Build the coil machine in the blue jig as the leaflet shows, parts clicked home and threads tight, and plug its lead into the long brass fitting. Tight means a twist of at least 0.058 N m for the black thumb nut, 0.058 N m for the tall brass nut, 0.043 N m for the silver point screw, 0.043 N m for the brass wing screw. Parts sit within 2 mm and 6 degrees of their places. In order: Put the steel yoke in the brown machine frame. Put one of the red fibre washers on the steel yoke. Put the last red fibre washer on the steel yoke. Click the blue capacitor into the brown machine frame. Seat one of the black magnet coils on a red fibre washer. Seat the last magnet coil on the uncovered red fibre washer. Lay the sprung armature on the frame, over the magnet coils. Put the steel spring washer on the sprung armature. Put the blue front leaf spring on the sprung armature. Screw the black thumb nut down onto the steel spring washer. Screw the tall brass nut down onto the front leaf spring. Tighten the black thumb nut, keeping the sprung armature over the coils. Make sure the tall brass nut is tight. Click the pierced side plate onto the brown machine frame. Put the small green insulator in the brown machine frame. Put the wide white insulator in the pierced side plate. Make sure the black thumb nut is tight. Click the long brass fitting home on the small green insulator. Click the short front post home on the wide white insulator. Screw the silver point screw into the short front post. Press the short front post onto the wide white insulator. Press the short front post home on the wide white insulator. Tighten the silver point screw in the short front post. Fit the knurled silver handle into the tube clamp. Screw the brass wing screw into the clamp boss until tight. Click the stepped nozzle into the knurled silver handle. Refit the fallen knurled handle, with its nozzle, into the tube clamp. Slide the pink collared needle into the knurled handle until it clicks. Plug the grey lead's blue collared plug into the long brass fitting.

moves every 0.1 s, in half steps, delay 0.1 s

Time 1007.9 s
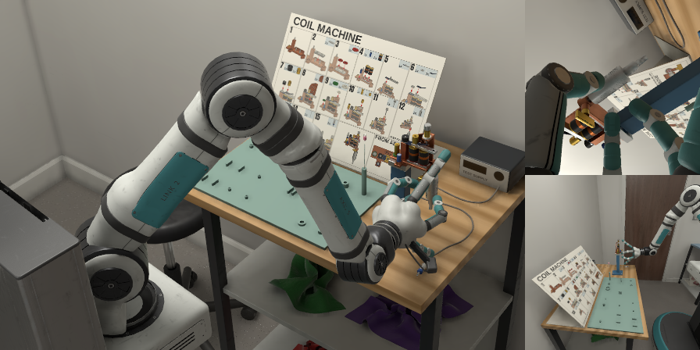C536 R561758573555511582417497556036t500474647i612464629m515521646r484521647l387463629e481660515

R482498475
R489498485
R496498494
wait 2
R498496500
R498490500e500492500
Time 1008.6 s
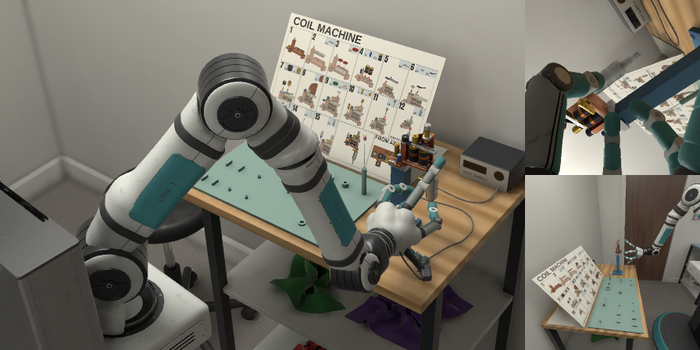C536 R559758570555511583417497556036t500474647i612464629m515521646r484521647l387463629e481659513

R498480498e500482500
R498468498e502470500
R498460498e502462500
R498452498e498456500
R500446498e492452499
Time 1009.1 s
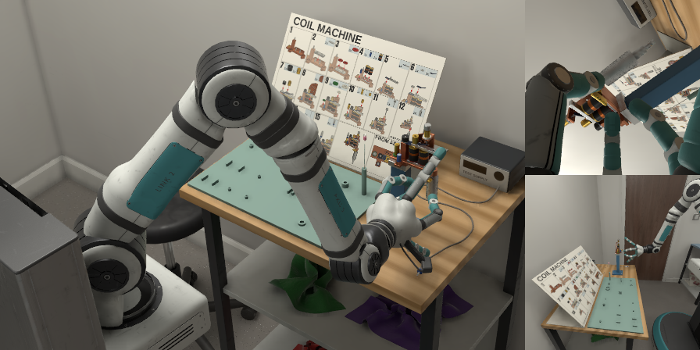C536 R559750570555511583417497556036t500474647i612464629m515521646r484521647l387463629e480650513

R498446500e492452499
R498452500e498456500
R498458498e502458500
R500458498e502458500
R498456498e500458500
